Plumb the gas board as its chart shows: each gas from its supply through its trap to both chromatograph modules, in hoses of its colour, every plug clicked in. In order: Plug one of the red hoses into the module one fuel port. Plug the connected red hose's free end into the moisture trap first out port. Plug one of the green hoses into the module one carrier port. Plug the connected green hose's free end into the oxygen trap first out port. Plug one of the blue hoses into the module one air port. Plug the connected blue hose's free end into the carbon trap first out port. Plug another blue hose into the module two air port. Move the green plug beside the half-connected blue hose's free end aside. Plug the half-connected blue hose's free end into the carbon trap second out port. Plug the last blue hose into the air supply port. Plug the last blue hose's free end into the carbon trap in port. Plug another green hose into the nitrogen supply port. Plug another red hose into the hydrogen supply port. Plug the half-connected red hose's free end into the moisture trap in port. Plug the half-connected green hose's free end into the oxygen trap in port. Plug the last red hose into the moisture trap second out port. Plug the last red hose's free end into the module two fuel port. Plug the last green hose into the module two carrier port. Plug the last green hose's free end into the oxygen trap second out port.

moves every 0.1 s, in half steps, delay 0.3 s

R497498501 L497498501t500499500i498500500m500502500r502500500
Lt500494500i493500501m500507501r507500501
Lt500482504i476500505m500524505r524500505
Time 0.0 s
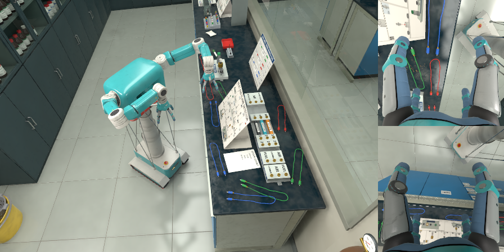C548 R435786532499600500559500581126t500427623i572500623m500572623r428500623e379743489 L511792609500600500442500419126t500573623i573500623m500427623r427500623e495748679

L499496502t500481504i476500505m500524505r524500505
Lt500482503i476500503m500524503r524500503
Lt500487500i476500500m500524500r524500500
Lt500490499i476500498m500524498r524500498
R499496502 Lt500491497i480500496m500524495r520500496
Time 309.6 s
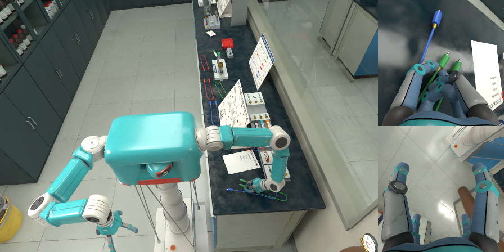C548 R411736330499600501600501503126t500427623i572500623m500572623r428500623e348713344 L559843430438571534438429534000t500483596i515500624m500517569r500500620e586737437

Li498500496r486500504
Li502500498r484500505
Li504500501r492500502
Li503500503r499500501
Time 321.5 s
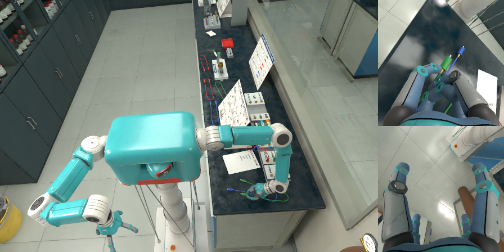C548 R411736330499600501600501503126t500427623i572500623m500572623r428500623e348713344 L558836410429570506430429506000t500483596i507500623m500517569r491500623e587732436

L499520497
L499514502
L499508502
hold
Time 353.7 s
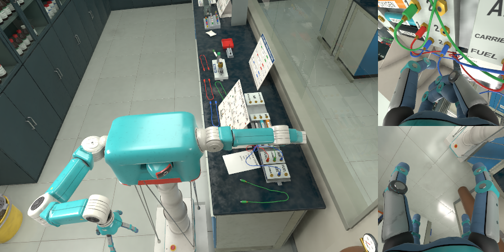C548 R411736330499600501600501503126t500427623i572500623m500572623r428500623e348713344 L604814493447568551537573443000t500483596i520500623m500516568r481500623e587729434

L506454455481548535500
L504452454481546535500
L502450453483544536500
L500452452483544536500
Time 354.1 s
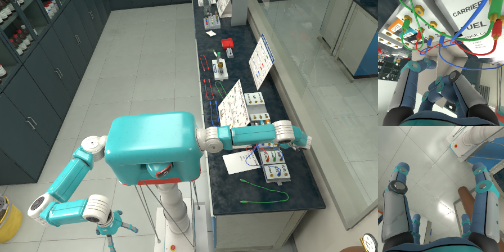C548 R411736330499600501600501503126t500427623i572500623m500572623r428500623e348713344 L606804485452563561493567426000t500483596i520500623m500517568r481500623e587716431

L499452452482544538500
L493456454481544540500
L488458456481542540500
L484460454481542540500
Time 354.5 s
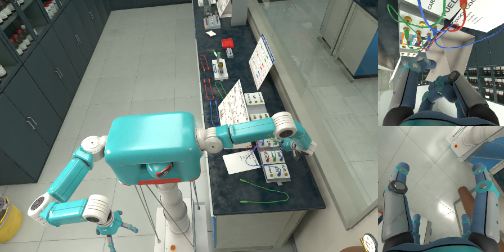C548 R411736330499600501600501503126t500427623i572500623m500572623r428500623e348713344 L607793473458559569446545429000t500483596i520500623m500516569r481500623e585704432

L482462455483542541500
L479464457482544542500
L476468459480542542500
L476472464483536536500e488480519
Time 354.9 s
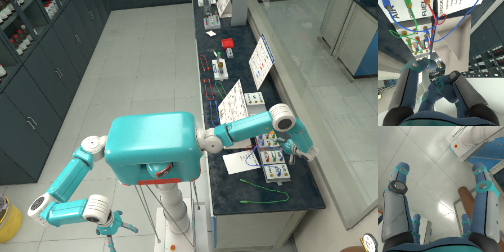C548 R411736330499600501600501503126t500427623i572500623m500572623r428500623e348713344 L604785464463557573419519445000t500483596i520500623m500517568r481500623e581696435

L477478471488530529500e490486518
L483484480491522522500
L488488486493514517500
L492494492496508509500
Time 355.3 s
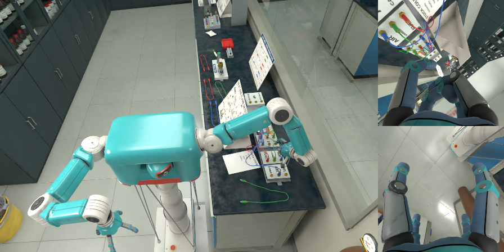C548 R411736330499600501600501503126t500427623i572500623m500572623r428500623e348713344 L599779455470557576405488472000t500483596i520500623m500517568r481500623e579690439

hold
hold
hold
B499500500
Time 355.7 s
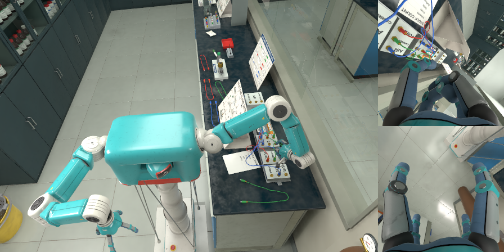C548 R411736330499600501600501503126t500427623i572500623m500572623r428500623e348713344 L597777452472557577404477482000t500483596i520500623m500517568r481500623e578689439

B496500500
B491500500
L500498504 B486500500
B482500500
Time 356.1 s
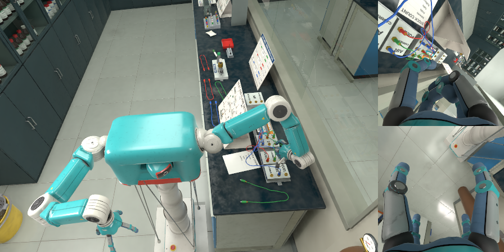C548 R411736330499600501600501503126t500427623i572500623m500572623r428500623e348713344 L597777452471557577404477482000t500483596i520500623m500517568r481500623e578689440

B477500500
B472500500
B467500500
B463500501
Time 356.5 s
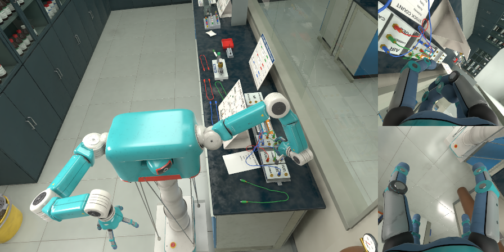C548 R411736339499600501600501503126t500427623i572500623m500572623r428500623e348713352 L597777461471557577404477482000t500483596i520500623m500516568r481500623e578689448

B459500501
B454500501
B450500501
B447500501
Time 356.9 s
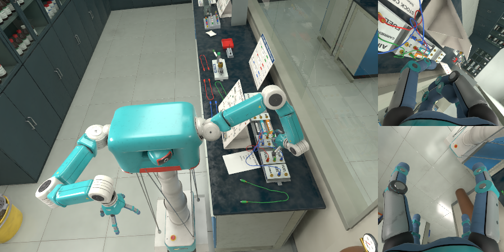C548 R411736353499600501600501503126t500427623i572500623m500572623r428500623e347713368 L596777475471557577404477482000t500483596i520500623m500517568r481500623e577689464

B444500501
B441500501
B438500501
B435500501
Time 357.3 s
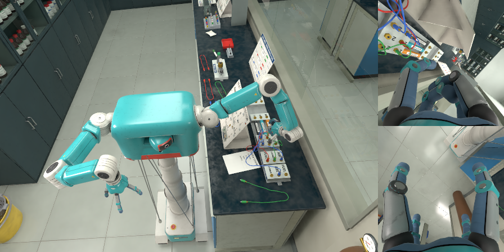C548 R410736375499600501600501504126t500427623i572500623m500572623r428500623e346713392 L595777497471557577404477482000t500483596i520500623m500517568r481500623e576689488

B433500501
B431500501
B429500501
B429500501
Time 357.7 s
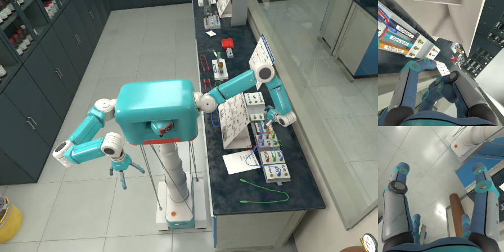C548 R409736403499600501600501504126t500427623i572500623m500572623r428500623e345713420 L594777525471557577404477481000t500483596i520500623m500517568r481500623e575689516

B427500501
B426500501
B426500501
B426500501
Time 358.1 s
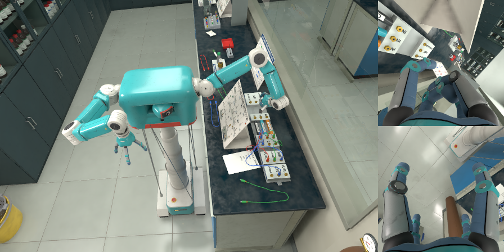C548 R408736434499600501600501504126t500427623i572500623m500572623r428500623e344713451 L593777557471557577404477481000t500483596i520500623m500517568r481500623e574689548

B427500501
B427500501
B428500501
B429500501
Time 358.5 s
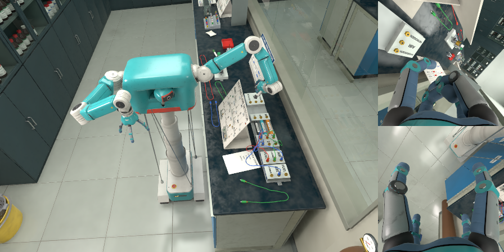C548 R406736467499600501600501504126t500427623i572500623m500572623r428500623e343713484 L591777590471557577405477481000t500483596i520500623m500516568r481500623e572689581

B431500501
B433500501
B435500501
B438500501
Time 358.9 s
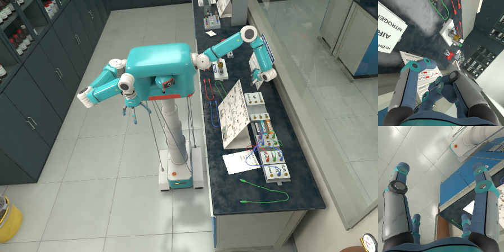C548 R405736502499600501600501504126t500427623i572500623m500572623r428500623e342713515 L590777626471557577405477481000t500483596i520500623m500517568r481500623e571689612

B440500501
B443500501
B447500501
B451500501
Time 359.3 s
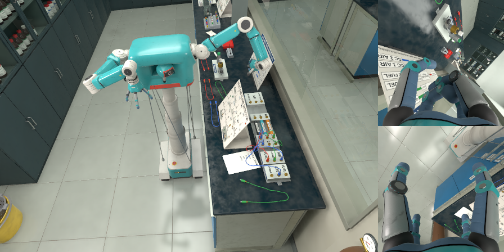C548 R404736527499600501600501504126t500427623i572500623m500572623r428500623e340713543 L589777650471557577405477481000t500483596i520500623m500517568r481500623e569689640

B454500501
B458500501
B462500501
B467500501
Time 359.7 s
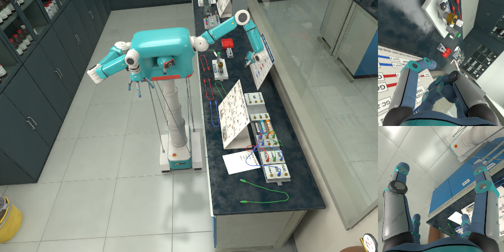C548 R403736550499600501600501504126t500427623i572500623m500572623r428500623e339713565 L588777673471557577405477481000t500483596i520500623m500517568r481500623e568689662

B471500501
B476500501
B480500501
B485500500
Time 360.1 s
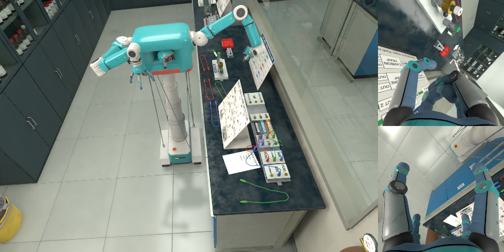C548 R402736567499600501600501504126t500427623i572500623m500572623r428500623e339713580 L587777691471557577405477481000t500483596i520500623m500517568r481500623e568689678

B490500500
hold
hold
hold
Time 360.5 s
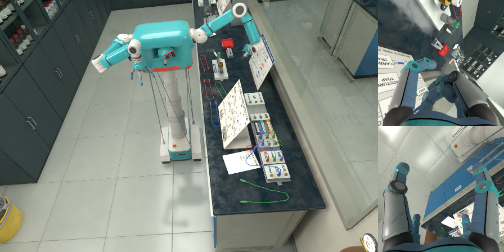C548 R402736574499600500600501504126t500427623i572500623m500572623r428500623e339713587 L586777698471557577405477481000t500483596i520500623m500516568r481500623e567689684

hold
hold
L492494494496508509500
L483490480492518518500
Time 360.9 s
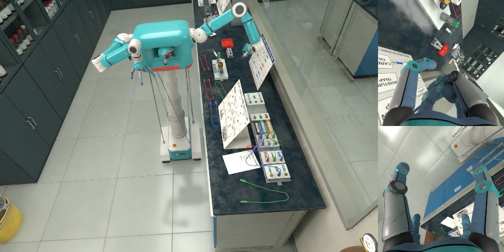C548 R402736574499600501600501504126t500427623i572500623m500572623r428500623e339713587 L586777698471557577405477481000t500483596i520500623m500517568r481500623e567689685

L472488464487528525500
L460492455485534531500
L452498445483538534500
L445506435483540534500
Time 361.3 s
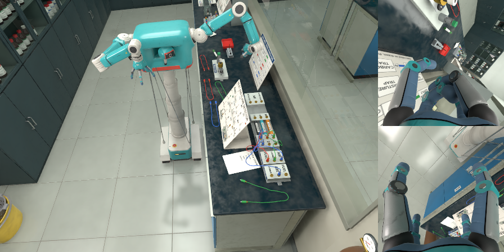C548 R402736574499600501600501504126t500427623i572500623m500572623r428500623e339713587 L584776695473558577406468491000t500483596i520500623m500517568r481500623e567688686

L441516429486538533500
L436524425487536531500
L435530423488532529500
L433534422488530528500
